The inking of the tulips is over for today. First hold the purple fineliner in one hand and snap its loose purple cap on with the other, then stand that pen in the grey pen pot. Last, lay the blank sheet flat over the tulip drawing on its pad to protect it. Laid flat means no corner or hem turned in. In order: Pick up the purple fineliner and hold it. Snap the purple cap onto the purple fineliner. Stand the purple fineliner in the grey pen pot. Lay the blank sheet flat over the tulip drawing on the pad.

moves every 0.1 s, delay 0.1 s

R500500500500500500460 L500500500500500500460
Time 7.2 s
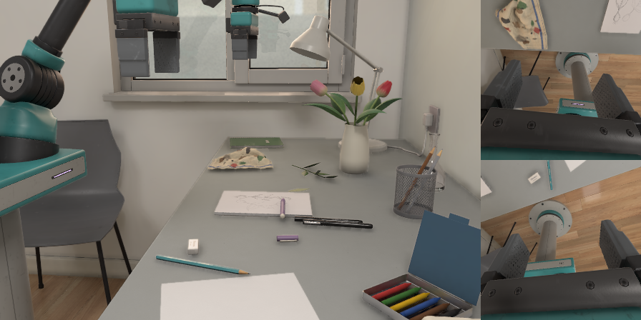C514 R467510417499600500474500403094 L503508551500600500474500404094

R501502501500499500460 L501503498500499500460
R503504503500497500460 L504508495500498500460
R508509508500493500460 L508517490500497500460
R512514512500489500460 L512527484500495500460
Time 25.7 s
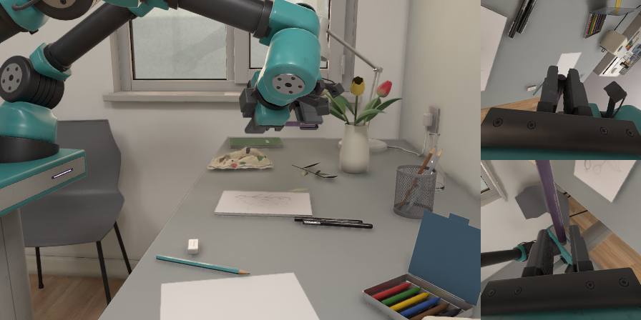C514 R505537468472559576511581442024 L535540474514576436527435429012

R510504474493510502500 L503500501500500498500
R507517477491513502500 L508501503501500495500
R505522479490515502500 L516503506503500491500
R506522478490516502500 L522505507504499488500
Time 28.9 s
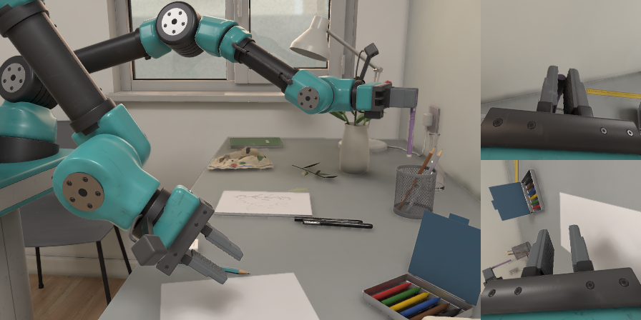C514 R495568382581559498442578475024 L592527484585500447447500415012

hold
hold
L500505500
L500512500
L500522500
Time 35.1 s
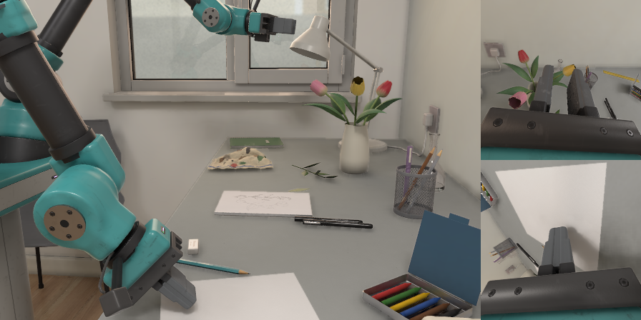C514 R481585391569572510429569490000 L537487566592512462462497407022

R500502500
R500503500
R500504500
R501505500
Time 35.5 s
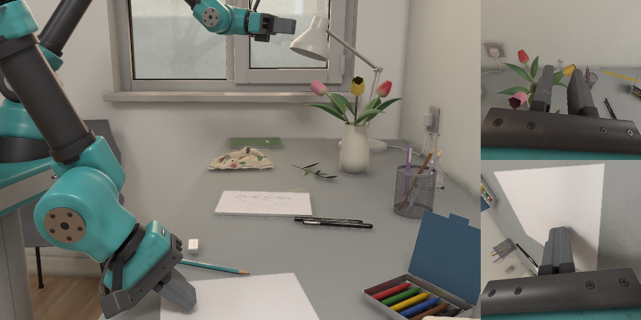C514 R481586391569572510429569490000 L537487566592511462462497407022

R501505500
R500505500
R500500500
hold
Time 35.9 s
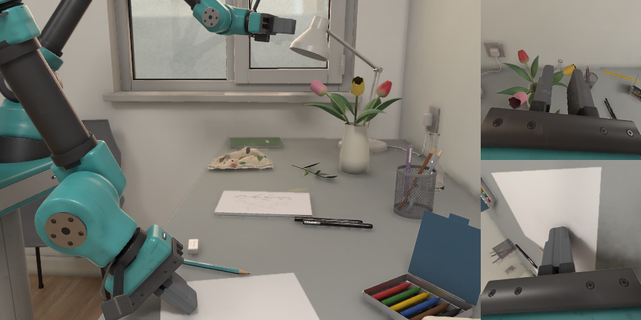C514 R481587391569572510429570490000 L537487566592511462462497407022

hold
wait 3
R499501501
R498502500
R495502499500502500500
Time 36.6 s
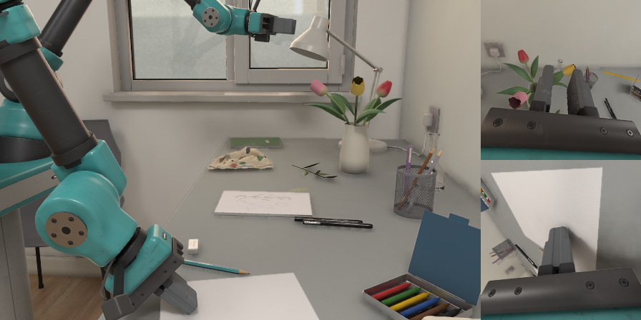C514 R481587391569572510429569490000 L537487566592511462462497407022

R490502499500504500500
R481502498500507500500
R473502496500510500500
R466502495500512501500
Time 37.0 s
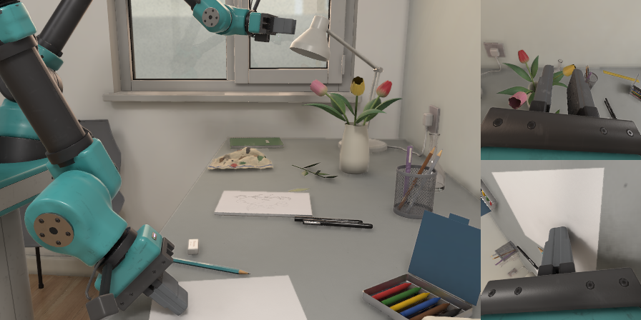C514 R477587390570572506429570494000 L537487566592511462462497407022

R463502496500511501500
R464502497500509501500
R467502498500507501500
R475502499500505500500
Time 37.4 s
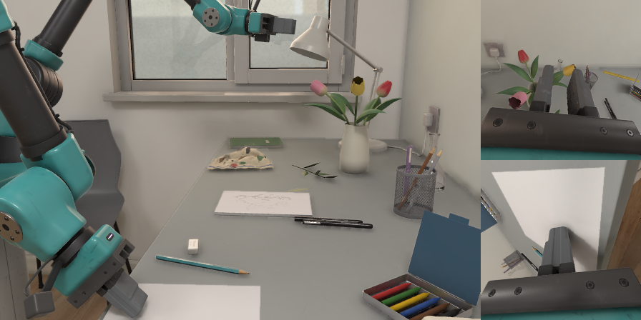C514 R462587389570572495429570506000 L537487566592511462462497407022

R484502500
R492502500
hold
hold
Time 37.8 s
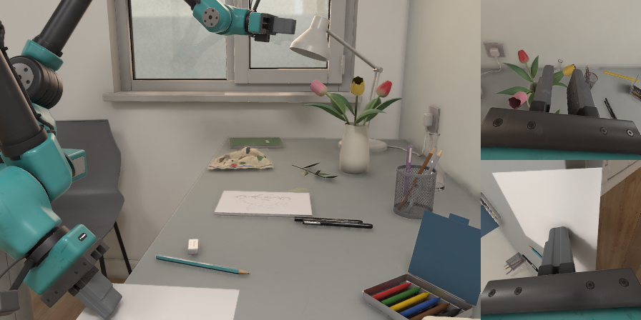C514 R454587389570571492429570509000 L537487566592511462462497407022

hold
R499500500
R499497500
R500495500
R500493500499500500526
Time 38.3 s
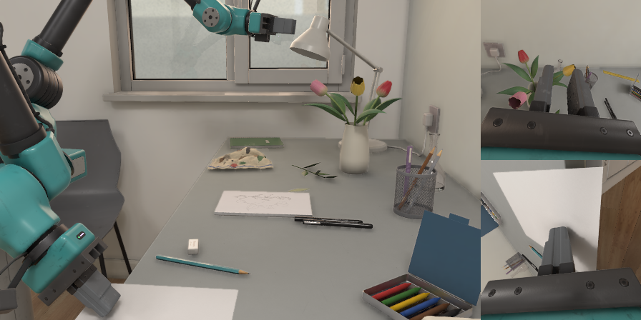C514 R454586389569572492429570509000 L537487566592511462462497407022

R494488501499500497500
R488484502499500493500
R480488502499500488500
R475495502499500485500
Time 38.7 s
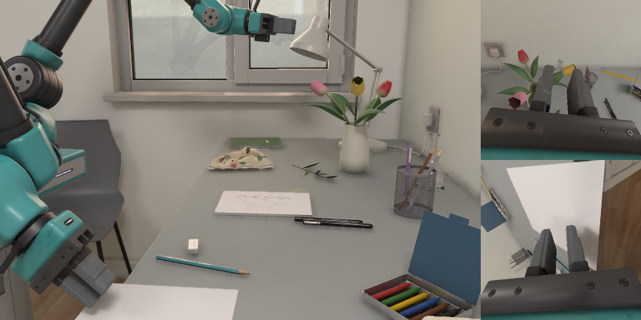C514 R450581389574566490434575507022 L537487566592511462462497407022

R475501502499500484500
R478506502498500483500
R484514502498500483500
R491520501498500484500
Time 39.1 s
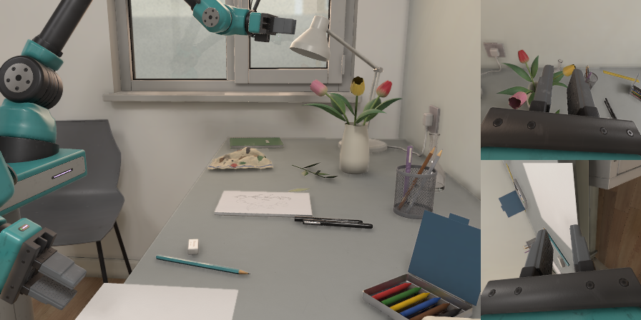C514 R440582391588546489454589505026 L537487566592511462462497407022

R499518500499500488500
R507512499500500492500
R515505499500500496500
R519501498
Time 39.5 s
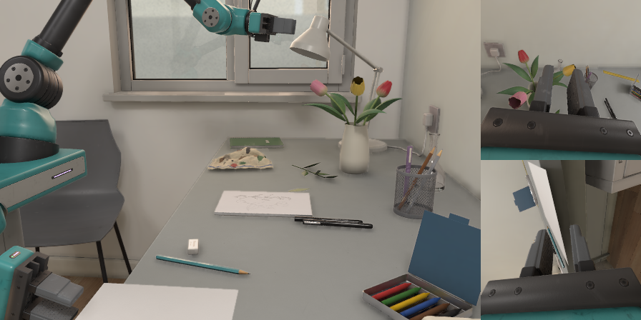C514 R441588390594531488469595504026 L537487566592511462462497407022

R517500499
R513499499
R507499499
hold
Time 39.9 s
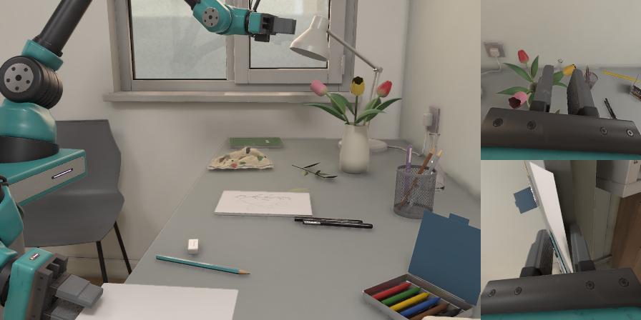C514 R448588390594531488469595504026 L537487566592511462462497407022

R500500500
hold
R500500500500500500474
hold
R500499500
R500498500
R500497500
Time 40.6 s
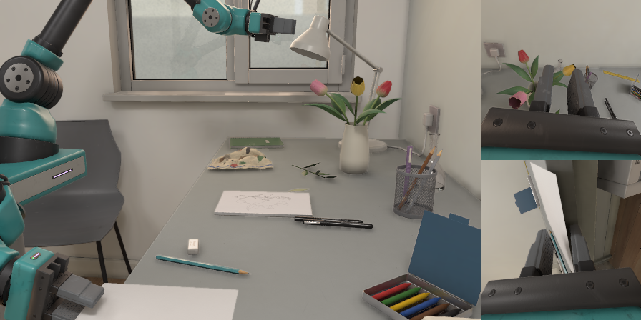C514 R448588390594531488469595504024 L537487566592511462462497407022

R500497500
R500497500
R500498500
hold
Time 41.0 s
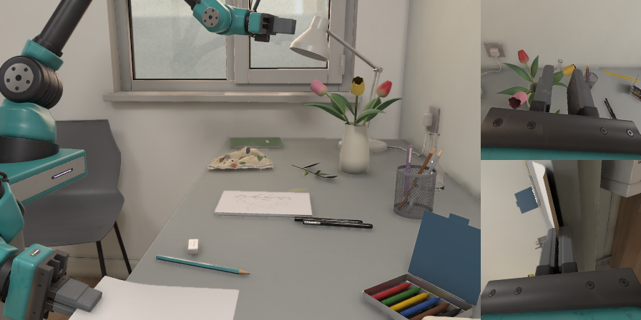C514 R448587390594531488469595504001 L537487566592511462462497407022

hold
R502494500
R505486500
R510474499
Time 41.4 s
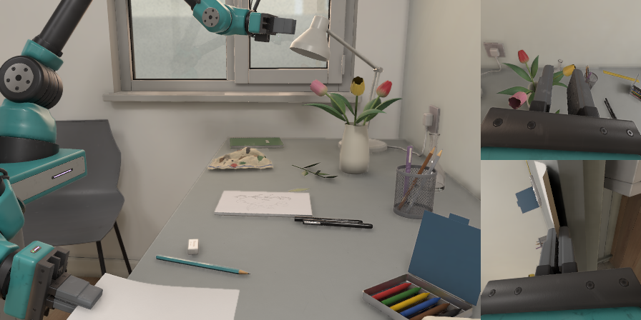C514 R449585390594531488469595504001 L537487566592511462462497407022

R514463499
R517454499
R518450498
R519448498
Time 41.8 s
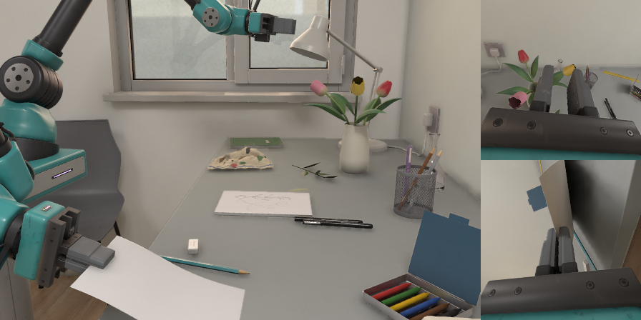C514 R455568389594531488469595504001 L537487566592511462462497407022

R519450501
R521452509
R523457518
R524469530
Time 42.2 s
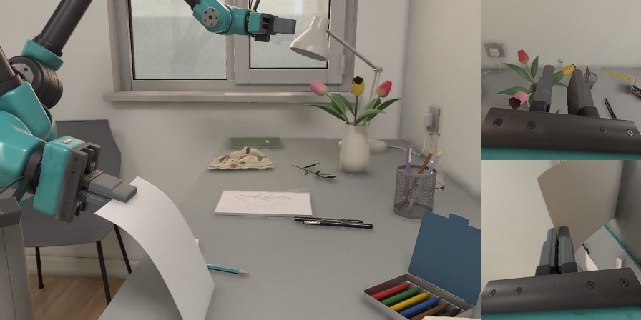C514 R464546391594531488469595504001 L537487566592511462462497407022

R524480540
R523490547
R521497551500499499500
R520500551
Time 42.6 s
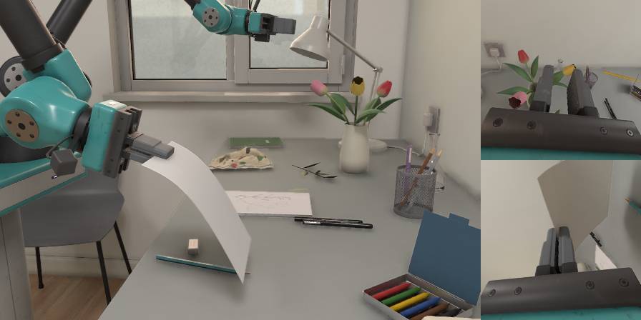C514 R475539409594531488469595504001 L537487566592511462462497407022

R520499550
R520499551
R520500551
R521500550
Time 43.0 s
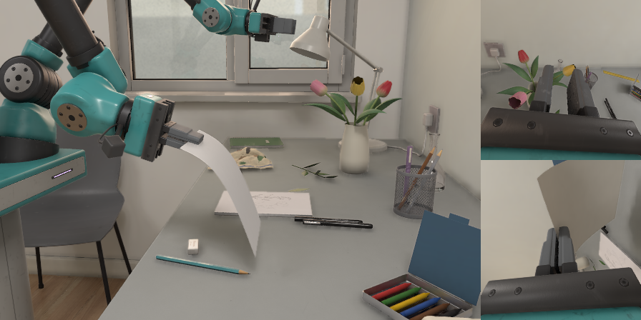C514 R484538431594531488470595503001 L537487566592511462462497407022

R520500550
R520499551
R520499551
R520499550
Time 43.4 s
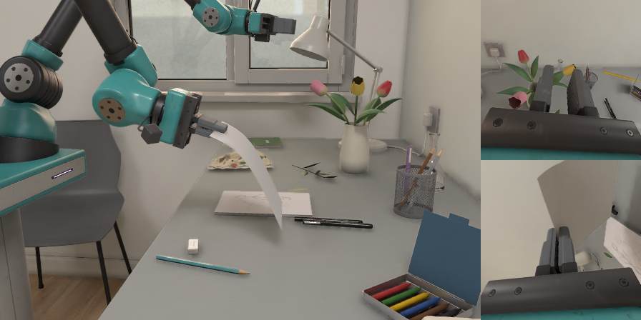C514 R493538453594531488469595503001 L537487566592511462462497407022

R520499550
R520499551
R520499551
R520499550
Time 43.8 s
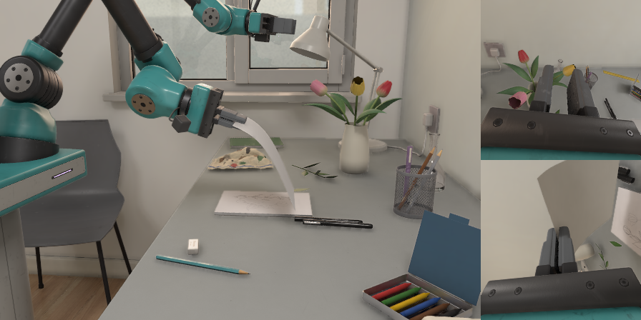C514 R502538475594531488469595503001 L537487566592511462462497407022

R519503549
R513518538
R505533524500499502500
R491542514501499506500
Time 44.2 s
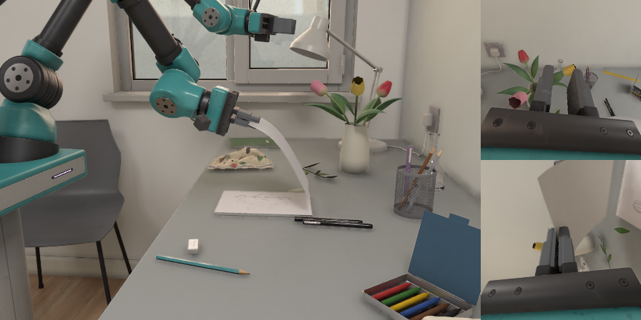C514 R509543493594531488469595503001 L537487566592511462462497407022

R477544506501500511500
R472544502502500516500
R473542502502500518500
R478540502502500518500
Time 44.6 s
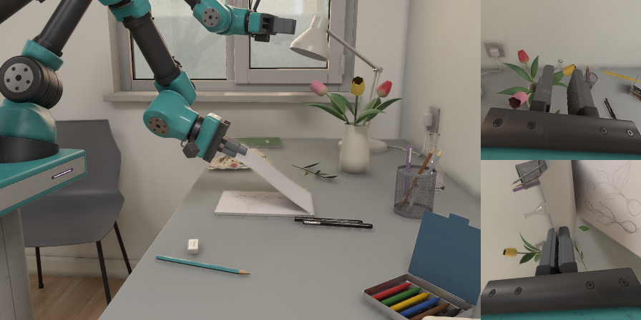C514 R500562496587548490452588506001 L537487566592511462462497407022

R484537501502500518500
R489532500501500517500
R492527501501500514500
R495520501501500510500
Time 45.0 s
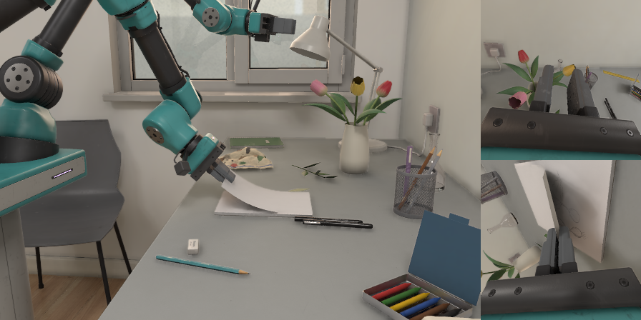C514 R494577497573568491432573507001 L537487566592511462462497407022

R497513500501500507500
R498506500
R499502500
hold
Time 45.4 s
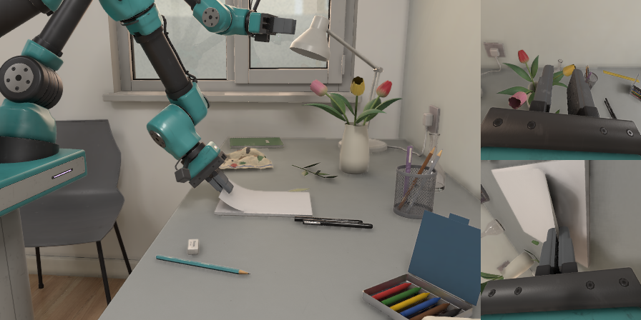C514 R492582498567574492426567508001 L537487566592511462462497407022

hold
R500500500500500500525
hold
hold
hold
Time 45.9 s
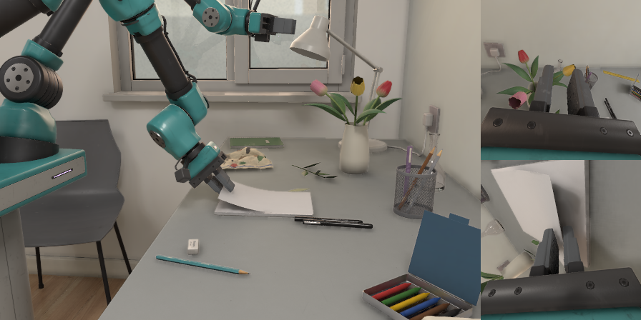C514 R492582497567574492427567508015 L537487566592511462462497407022

hold
hold
R499500500
R494501500
R487500501
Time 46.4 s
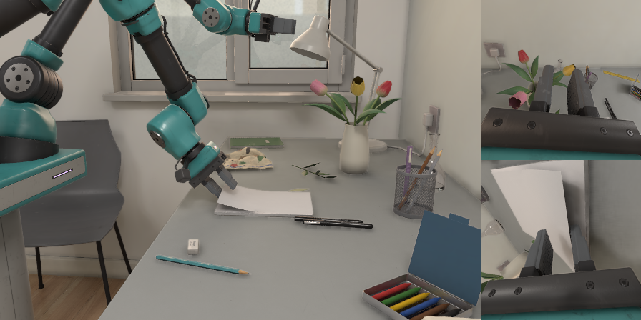C514 R492582497567574492426567508026 L537487566592511462462497407022

R480496502
R475489503
R473475503
R473464503
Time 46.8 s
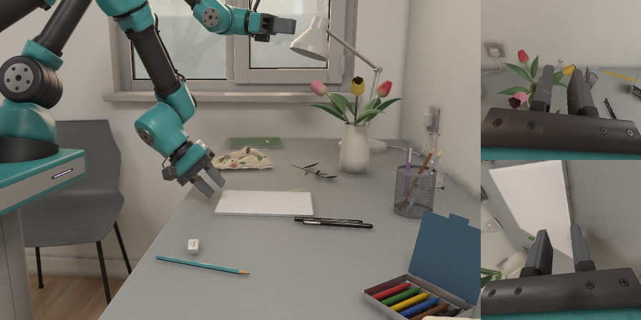C514 R484580498567574492427567508026 L537487566592511462462497407022

R474461503
R476464502500500501500
R483474502
R490484501
